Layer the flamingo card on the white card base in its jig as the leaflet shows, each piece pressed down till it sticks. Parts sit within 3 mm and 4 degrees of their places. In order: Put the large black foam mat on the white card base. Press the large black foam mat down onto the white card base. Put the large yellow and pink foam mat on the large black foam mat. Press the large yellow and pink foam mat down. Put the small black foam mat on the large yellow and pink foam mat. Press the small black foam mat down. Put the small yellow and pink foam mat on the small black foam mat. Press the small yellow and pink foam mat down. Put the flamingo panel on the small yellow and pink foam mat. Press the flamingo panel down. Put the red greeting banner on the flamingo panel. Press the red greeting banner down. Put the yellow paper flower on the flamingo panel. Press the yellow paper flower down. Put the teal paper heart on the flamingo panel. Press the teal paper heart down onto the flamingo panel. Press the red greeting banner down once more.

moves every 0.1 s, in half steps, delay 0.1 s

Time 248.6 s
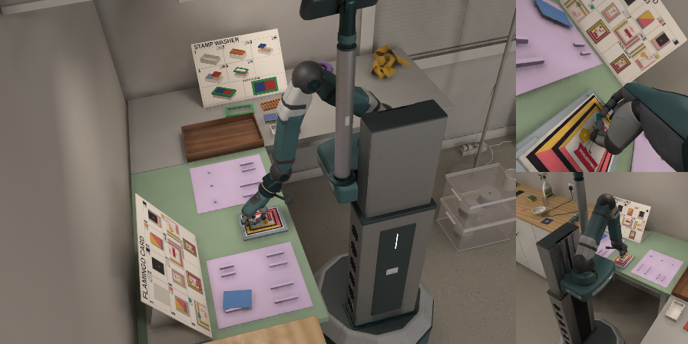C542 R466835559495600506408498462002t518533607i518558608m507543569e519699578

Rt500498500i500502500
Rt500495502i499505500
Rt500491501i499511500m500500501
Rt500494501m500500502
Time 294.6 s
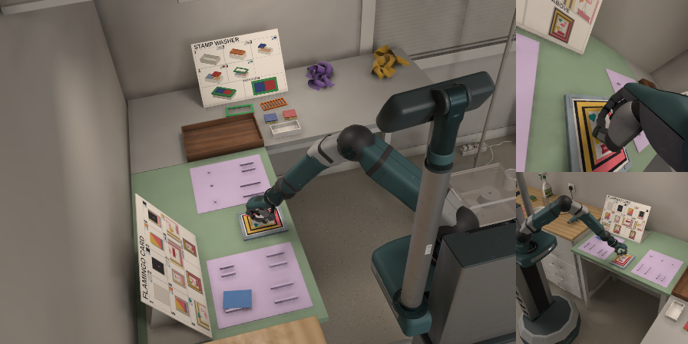C542 R470831558499600502415498553000t518539606i519551608m507544569e546712513

R500500500498502501500t500494501m500499503
R497500499497504504500i499504500m500500502
R495504498496508505500m500500501
R492508498490514508500
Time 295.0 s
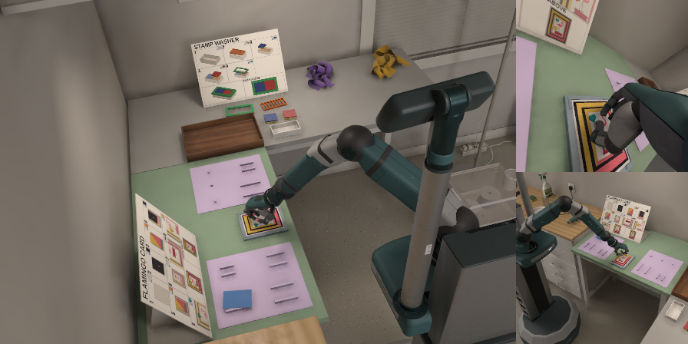C542 R470831558498600500417498555005t518532607i518561608m507543573e546713514

R490508499489516508500
R492508498490514508500
R493506499494510506500
R496510500496506502500
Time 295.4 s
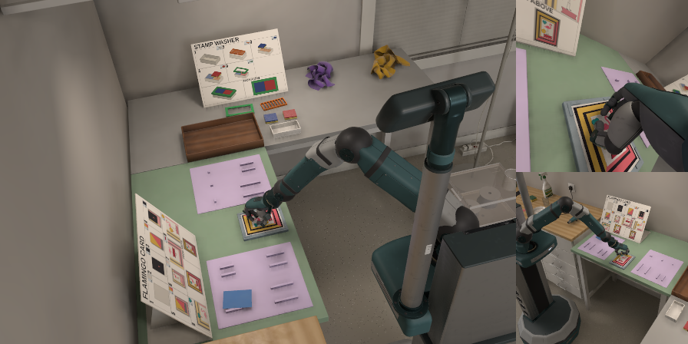C542 R468833557492600494423498564005t518532607i518562608m507543574e545715514

R498512501498502501500
R500512500
R502508499
hold
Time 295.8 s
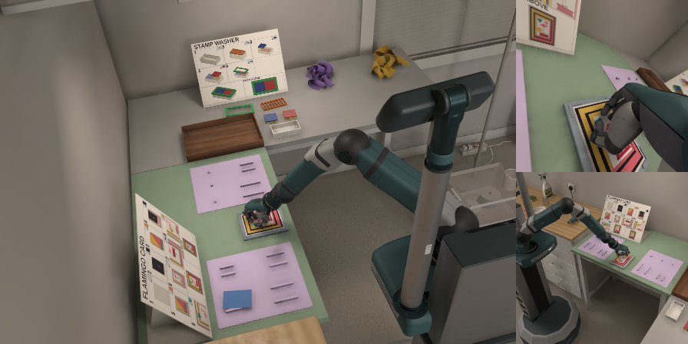C542 R467835557491599492425498566005t518532606i518562608m507543574e544716514

Rt500499500
hold
Rt500498501
R500500500
R500498500
R502496499
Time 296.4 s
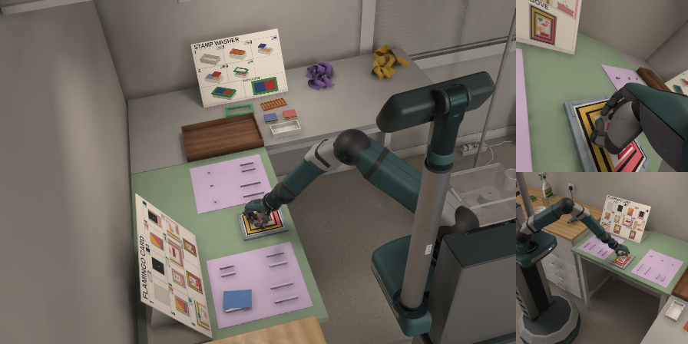C542 R467836557491599493424498566005t518532606i518562608m507543574e544717514

R505496497
R506498494t500499501
R503504496
R502506499t500501500
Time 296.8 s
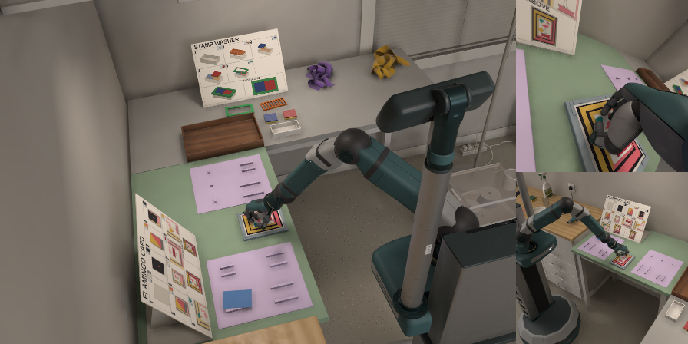C542 R468835556491599493424498566006t518531607i518562608m507543574e544716514

hold
hold
R496500502
R496500505
R496500505
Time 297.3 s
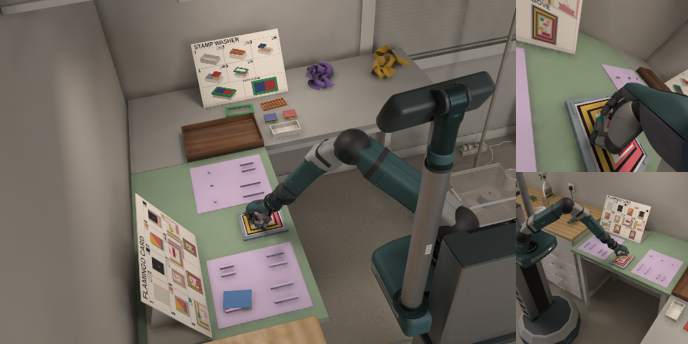C542 R468836556491599493424498566006t518532607i518562608m507543574e544716514

R496498505
R496500505
R497500504
hold
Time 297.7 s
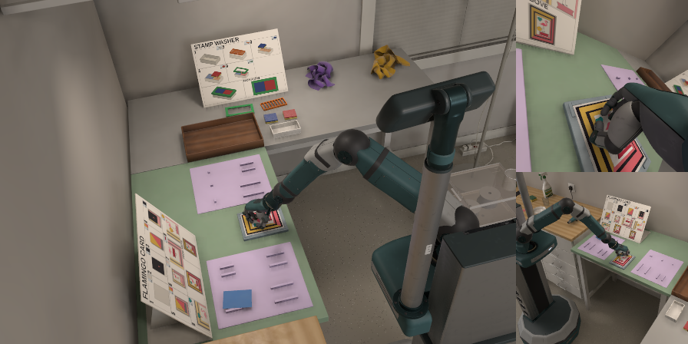C542 R467836557491599493424498566006t518531607i518562608m507543574e544717515

R499500503t500501499
hold
hold
R499500503
hold
R497500504t499502499
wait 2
Rt499503498
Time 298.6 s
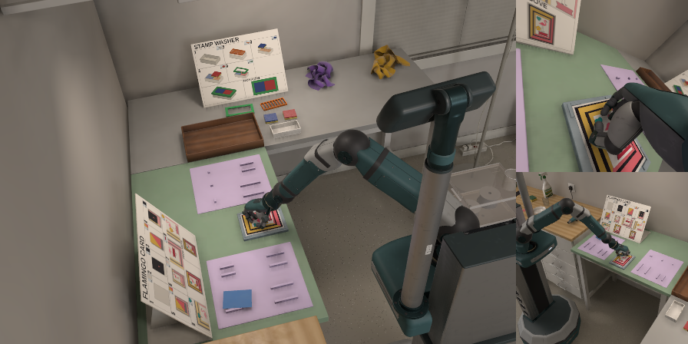C542 R467836558491599493424498566007t518531607i518562608m507543574e544717515

R497500504
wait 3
R498500505t499504498
R497500506
hold
hold
Rt500505497
R497500506
hold
hold
R494500506t499506497
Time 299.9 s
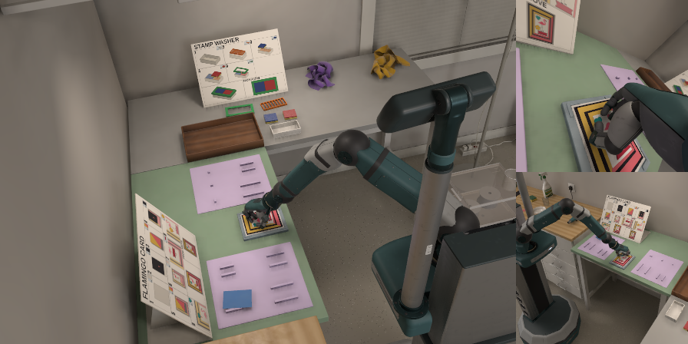C542 R467836558491599493424498566007t518531607i518562608m507543574e544717515

R494498506
hold
Rt500503499
Rt501498501
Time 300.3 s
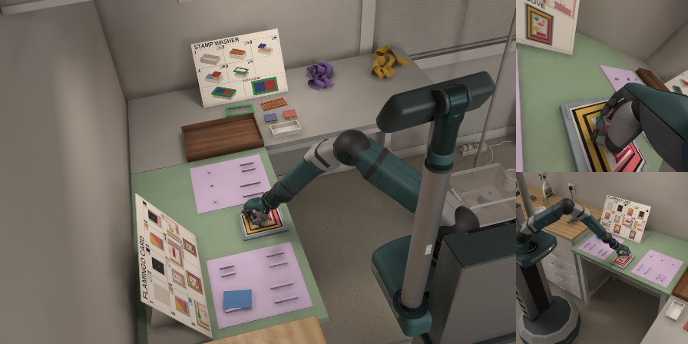C542 R466835559491599493425498566002t517535604i518562608m507543574e544718515

Rt501496502
hold
Rt500498501
R501500502
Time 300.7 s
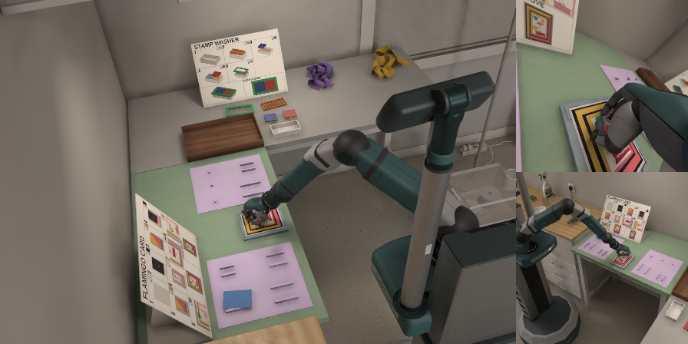C542 R466836559491599493425498566005t518532606i518562608m507543574e544718515

hold
R499502503
hold
R502502499
R505500497
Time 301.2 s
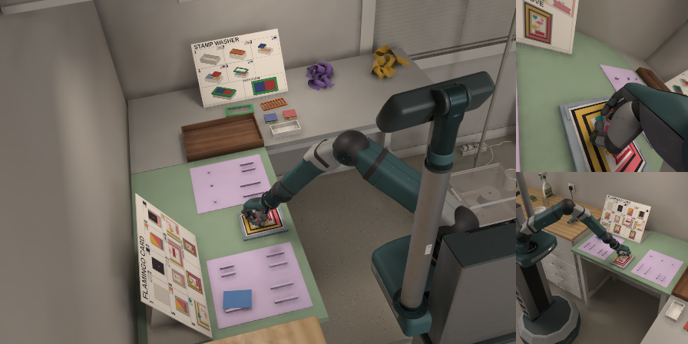C542 R466836559491599493425498566005t518532606i518562608m507543574e543718515

R506500494
R504500495
R504500495
R504500495
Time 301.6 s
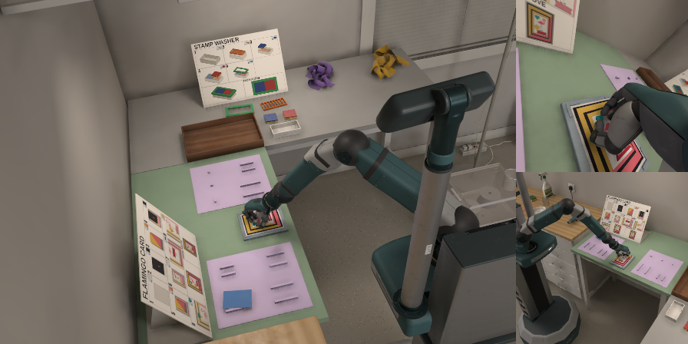C542 R467836558491599493425498566005t518532606i518562608m507543574e544717515

R504500495
R504500495
R505500497
Rt500499501
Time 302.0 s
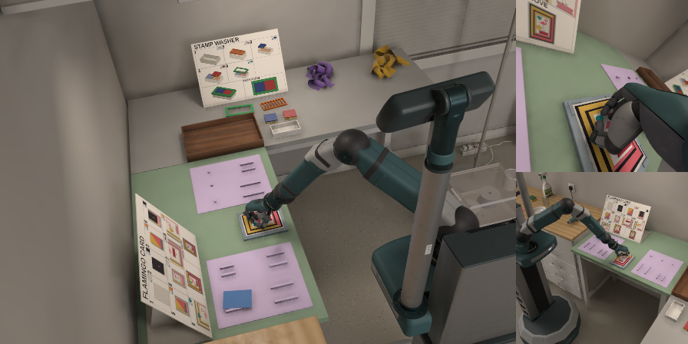C542 R468836557491599493425498566005t518532606i518562608m507543574e544717515

hold
hold
R498498501
Rt499499500
R496500502
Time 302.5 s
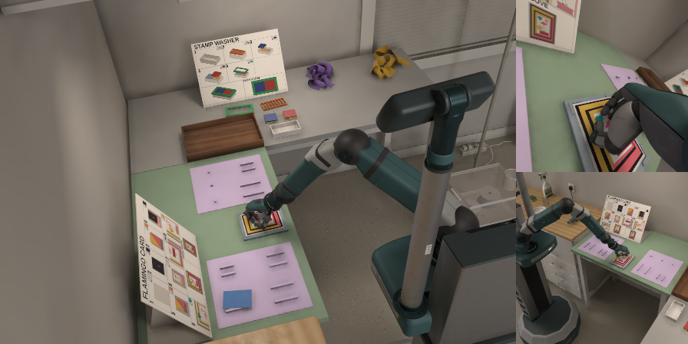C542 R468836557491599493425498566006t518532607i518562608m507543574e544716515

R495500503
R495500503
R497500504t501500500
R497500504
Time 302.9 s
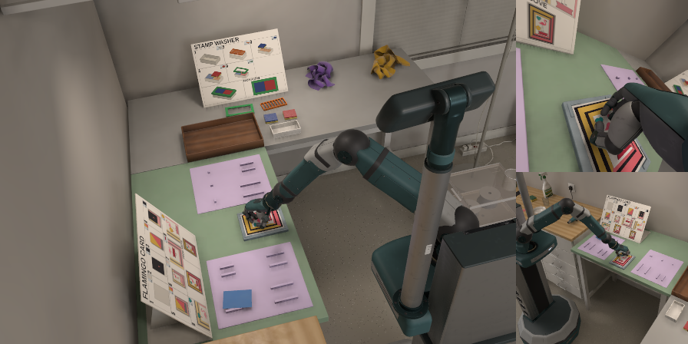C542 R467836558491599493425498566006t517531606i518562608m507543574e544717515

R497498504
hold
R501500502
R503500501
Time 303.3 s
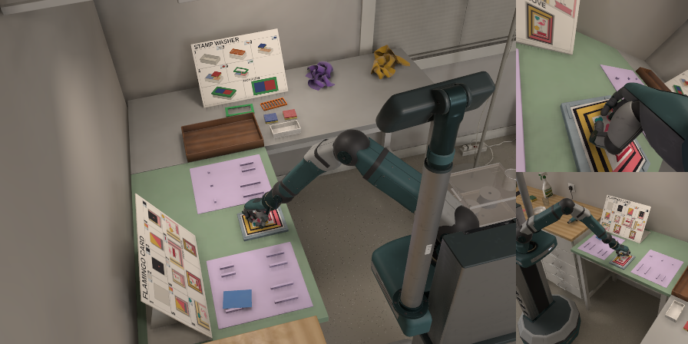C542 R467836558491599493425498566006t518531606i518562608m507543574e544717515

R504498498
R504492498
R502488499
R508484502500502500500
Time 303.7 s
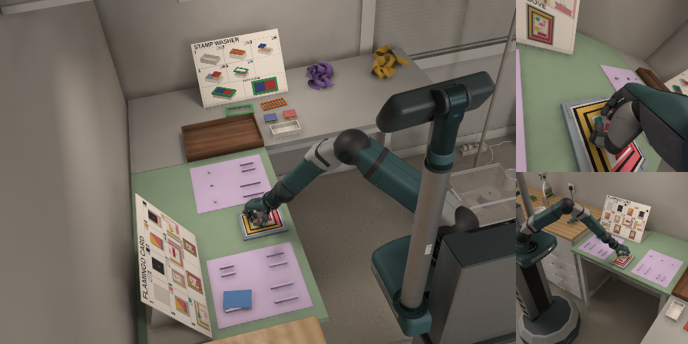C542 R467835558491599493425498566006t518531606i518562608m507543574e544717515

R514480504
R512486505500502500500
R504494503
hold
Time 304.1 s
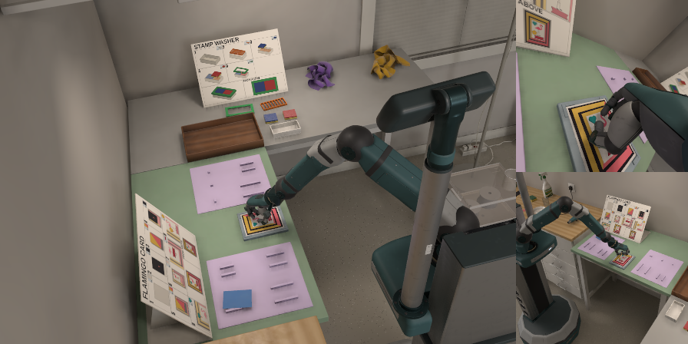C542 R469832559491599493425498567006t518531606i518562608m507543574e546714514

hold
R501498502504496498500t500505500i501495500
R500498504506490494500
R498496505508488493500i501495500
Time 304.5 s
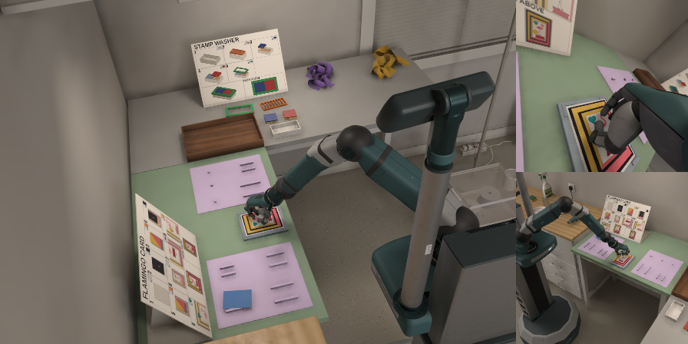C542 R469831559492599494424498565003t518533606i518560608m507543574e546714514

R498496505508488493500i500495500
R497496504506490494500i500495500
R499498503504494498500t499501500i500495500
R500500500502496499500t500499499i500499499
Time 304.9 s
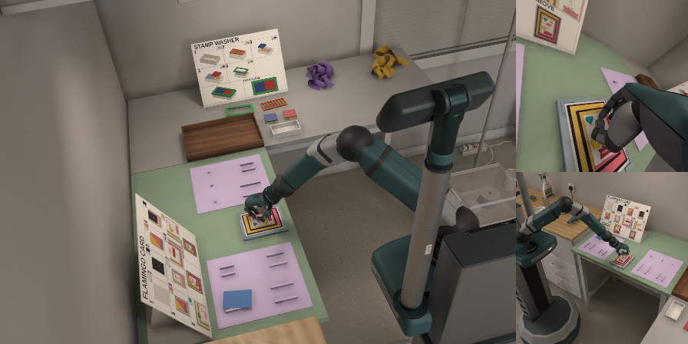C542 R469831560497600498419498558000t518537606i519554608m507543574e546714515

Rt500503498i501497498m500500499
R500500500t500504500i500498500m499500501
hold
R500500500t500503501
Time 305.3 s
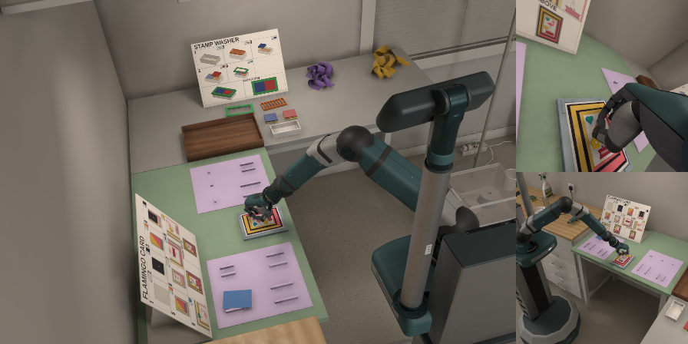C542 R469831560497600499418498558000t518539606i519551608m506543574e546714515

R495504496500498500500t500502500i500499500
R491508491502496499500t501502499i501497498m500500499
R491512491502496499500m500500497
R493512492t500502498
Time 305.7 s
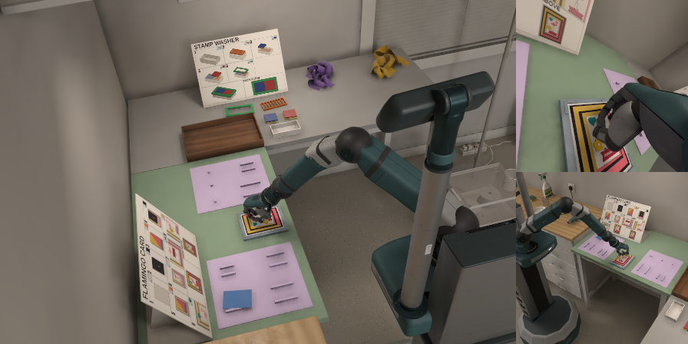C542 R467832559497600500417498556000t518540607i519551608m506543574e545715514

R497512495m500500497
R499510498500500500500t500502499m500500497
R500508500
R500506500m500501498
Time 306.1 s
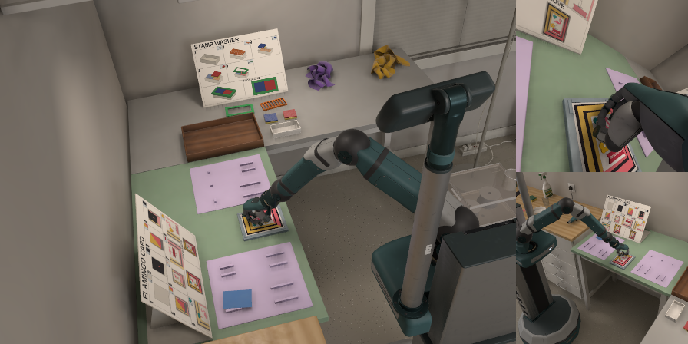C542 R467835558497600500417498556000t518540606i520551608m506543570e544717514

R500506500
R500506500i500498499
R502506499t500503498i500497498
R502508499t501506497i501494497m500500499
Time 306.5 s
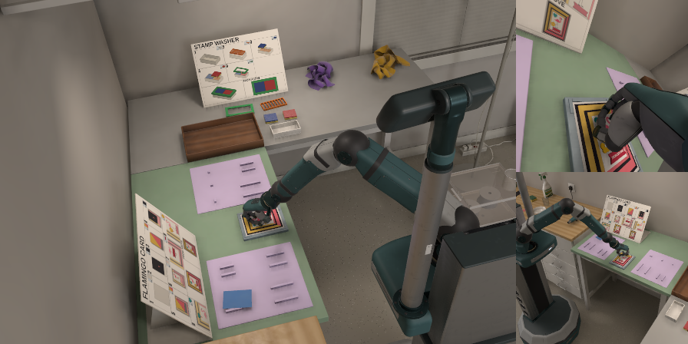C542 R467835558497600500417498556000t517540606i520551607m506544568e543717515

Rt501507496i501493496m500500497
Rt501507497
Rm500500497
Rm500500497
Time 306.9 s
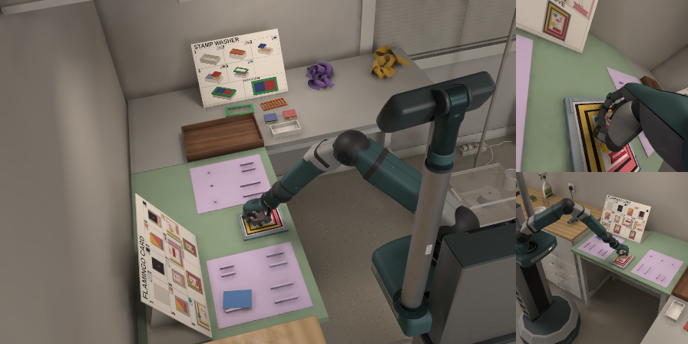C542 R467836558497600500417498556000t517540605i521549607m506544566e543717515

Ri499495497m500501498
Rm500501498
hold
hold
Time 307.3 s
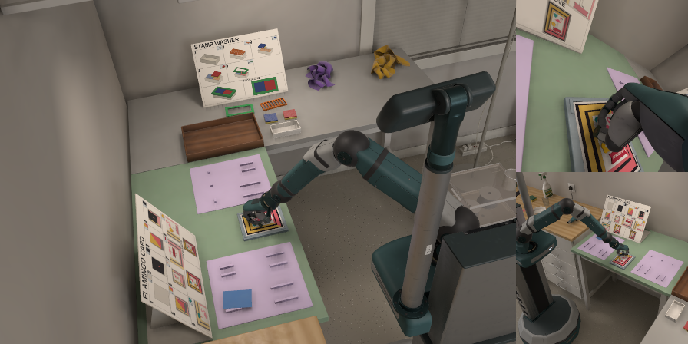C542 R467836558497600500417498556000t517540605i520550607m506545563e543717515

R501502502
R500496500
R500490500
R504484503
R519480510500504500500
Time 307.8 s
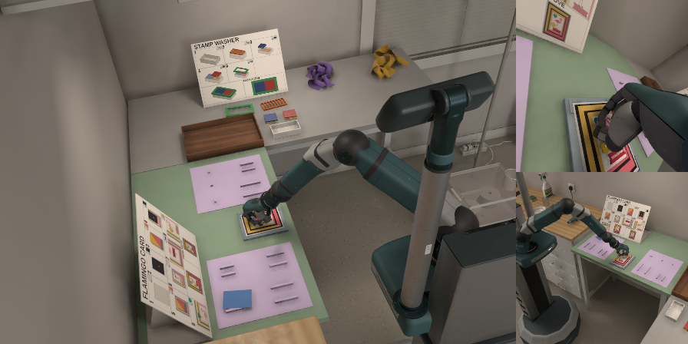C542 R467835558497600499417498556000t517540606i519550607m506545563e544717514

R537482521500506500500
R551490531500510500500
R556498535500510500500
R545504528500508500500
